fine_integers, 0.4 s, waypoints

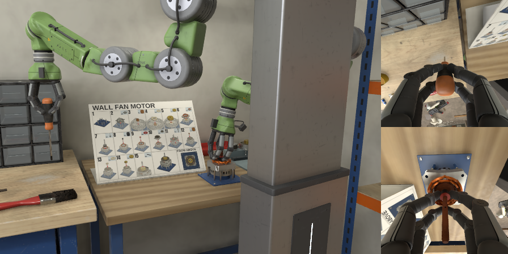R 296 -64 85, 3 21 -98, -99 15 0, 11, tips 18 -12 146, 18 15 146, -18 7 146, -18 -7 146. L 484 474 269, 0 0 -100, -38 -93 0, 7, tips 19 12 146, 18 -11 146, -18 -10 146, -18 12 146. Base. Camera -663 665 423, 83 -53 -19, -54 -84 1
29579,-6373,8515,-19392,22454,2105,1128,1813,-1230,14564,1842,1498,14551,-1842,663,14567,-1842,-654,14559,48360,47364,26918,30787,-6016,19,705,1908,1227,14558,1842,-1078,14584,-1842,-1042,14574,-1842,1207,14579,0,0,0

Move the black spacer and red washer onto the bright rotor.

29579,-6373,9115,-19433,22446,2105,0,1821,-977,14494,1842,1140,14480,-1842,446,14460,-1842,-359,14401,48376,47289,26950,30789,-6017,23,0,1793,222,14125,1942,646,13779,-1742,661,13765,-1742,-889,13580,-26,8,-1
